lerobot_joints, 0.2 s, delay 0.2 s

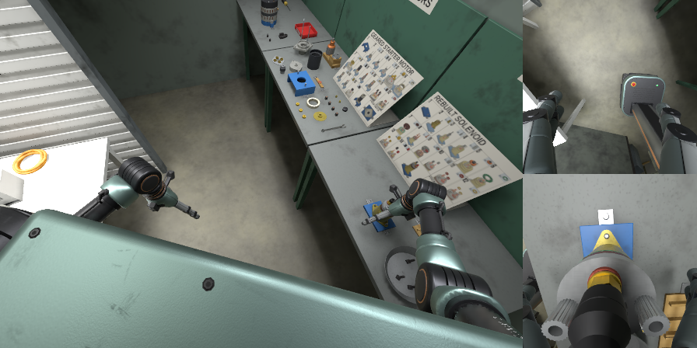R joints 22 17 52 16 -74 50, 507 -389 846, 2 0 -100, 50 -87 1, 126, tips 0 -101 126, 12 101 129, -12 102 129. L joints -27 44 123 39 -88 113, 293 360 980, 0 0 -100, 0 -100 0, 126, tips 0 75 145, 12 -74 147, -12 -74 147. Torso joints 914. Base. Camera 116 18 1659, 49 12 -86, 25 -97 0
{"right_j1.pos": 21.8, "right_j2.pos": 16.5, "right_j3.pos": 51.8, "right_j4.pos": 16.2, "right_j5.pos": -74.0, "right_j6.pos": 49.5, "right_grip.pos": 100, "right_thumb_x.pos": 0.0, "right_thumb_y.pos": -101.3, "right_thumb_z.pos": 125.9, "right_index_x.pos": 11.5, "right_index_y.pos": 101.2, "right_index_z.pos": 129.3, "right_middle_x.pos": -11.5, "right_middle_y.pos": 102.1, "right_middle_z.pos": 128.7, "left_j1.pos": -26.7, "left_j2.pos": 44.5, "left_j3.pos": 123.3, "left_j4.pos": 38.6, "left_j5.pos": -88.4, "left_j6.pos": 112.7, "left_grip.pos": 100, "left_thumb_x.pos": 0.0, "left_thumb_y.pos": 75.1, "left_thumb_z.pos": 145.4, "left_index_x.pos": 11.5, "left_index_y.pos": -74.1, "left_index_z.pos": 146.5, "left_middle_x.pos": -11.5, "left_middle_y.pos": -74.1, "left_middle_z.pos": 146.5, "t1.pos": 914.3, "forward.pos": 0.0, "left.pos": 0.0, "turn_left.pos": 0.0}

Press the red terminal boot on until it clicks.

{"right_j1.pos": 21.2, "right_j2.pos": 16.6, "right_j3.pos": 53.3, "right_j4.pos": 16.0, "right_j5.pos": -75.4, "right_j6.pos": 50.0, "right_grip.pos": 100, "right_thumb_x.pos": 0.0, "right_thumb_y.pos": -102.9, "right_thumb_z.pos": 124.9, "right_index_x.pos": 11.5, "right_index_y.pos": 102.2, "right_index_z.pos": 128.4, "right_middle_x.pos": -11.5, "right_middle_y.pos": 102.0, "right_middle_z.pos": 128.8, "left_j1.pos": -26.8, "left_j2.pos": 44.6, "left_j3.pos": 123.4, "left_j4.pos": 38.6, "left_j5.pos": -88.3, "left_j6.pos": 112.8, "left_grip.pos": 100, "left_thumb_x.pos": 0.0, "left_thumb_y.pos": 75.2, "left_thumb_z.pos": 145.4, "left_index_x.pos": 11.5, "left_index_y.pos": -74.1, "left_index_z.pos": 146.5, "left_middle_x.pos": -11.5, "left_middle_y.pos": -74.1, "left_middle_z.pos": 146.5, "t1.pos": 914.4, "forward.pos": -0.2, "left.pos": 0.0, "turn_left.pos": 0.0}
